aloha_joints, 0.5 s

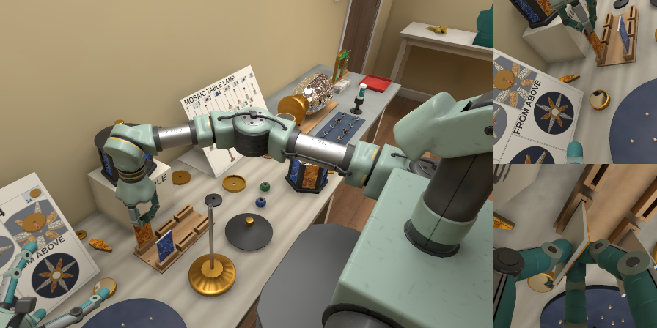R joints 95 -4 -102 45 -110 102 17, 617 26 117, 1 0 -100, -100 2 -1, 0, tips 0 -11 146, 6 4 145, -5 4 146. L joints 29 53 -2 99 -93 86 -162, 518 288 237, 41 -86 -30, -91 -42 -2, 142, tips 0 82 147, 71 -41 147, -71 -41 147. Torso joints 277. Base. Camera 85 393 767, 41 -68 -60, -84 -55 4
[0.512, 0.921, -0.031, 1.735, -1.620, 1.506, -2.827, 1.00, 0.000, 0.082, 0.147, 0.071, -0.041, 0.147, -0.071, -0.041, 0.147, 1.652, -0.069, -1.777, 0.779, -1.917, 1.773, 0.300, 0.00, 0.000, -0.011, 0.146, 0.006, 0.004, 0.145, -0.005, 0.004, 0.146, 0.277, 0.000, 0.000, 0.000]

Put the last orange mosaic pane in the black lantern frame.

[0.513, 0.921, -0.032, 1.736, -1.622, 1.505, -2.824, 1.00, 0.000, 0.082, 0.147, 0.071, -0.041, 0.147, -0.071, -0.041, 0.147, 1.858, 0.148, -1.758, 1.093, -1.870, 1.905, 0.328, 0.41, 0.000, 0.028, 0.112, -0.036, -0.021, 0.089, 0.036, -0.021, 0.089, 0.277, 0.000, 0.000, 0.000]
